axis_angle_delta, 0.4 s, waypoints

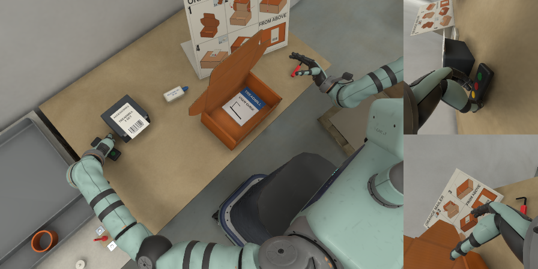R 415 -304 151, 77 63 13, 64 -72 -28, 81, tips 13 -10 103, 18 89 104, 3 90 105. L 676 365 16, 51 13 -85, -25 97 0, 34, tips 13 -16 104, 18 -62 105, 4 -62 105. Base. Camera 284 319 858, 21 -27 -94, -69 -73 5

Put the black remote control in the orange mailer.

right position: 0.0 0.0 0.0; rotation: -0.34 -0.94 0.03 0.1; thumb: 0.0 0.0 0.0
left position: -3.1 -0.8 5.6; rotation: 0.22 -0.03 -0.97 0.7; gripper: 1.8; thumb: 0.1 -1.0 -0.2; index: 0.0 0.8 -0.2; middle: 0.0 0.2 -0.1
base: 0.0 0.0 0.0
